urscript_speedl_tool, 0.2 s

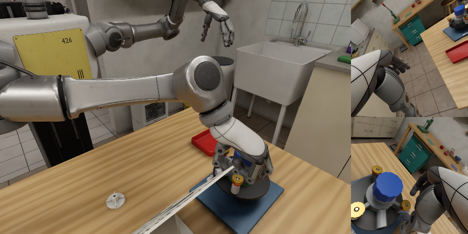R 141 348 317, -1 100 1, 88 1 -47, 27, tips 14 19 123, 17 78 124, 6 47 81, -11 43 72. L 162 185 893, 0 100 0, -76 0 65, 104, tips 9 10 133, 25 -112 135, 6 -113 135, -11 -113 131. Base. Camera 477, 0 53 85, 100 0 0

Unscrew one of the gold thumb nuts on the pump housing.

speedl(in_tool([-0.002, 0.000, -0.002, 0.00, 0.00, 0.02]), a=5) # right
rq_move(207) # right
set_thumb([0.002, 0.011, -0.001]) # right
set_index([0.001, -0.012, 0.001]) # right
set_middle([0.000, 0.000, 0.000]) # right
set_ring([0.000, 0.000, 0.000]) # right
speedl(in_tool([0.002, 0.001, -0.001, 0.00, 0.00, 0.00]), a=5) # left
rq_move(0) # left
set_thumb([0.000, 0.000, 0.000]) # left
set_index([0.000, 0.000, 0.000]) # left
set_middle([0.000, 0.000, 0.000]) # left
set_ring([0.000, 0.000, 0.000]) # left
set_base([0.000, 0.000, 0.00])
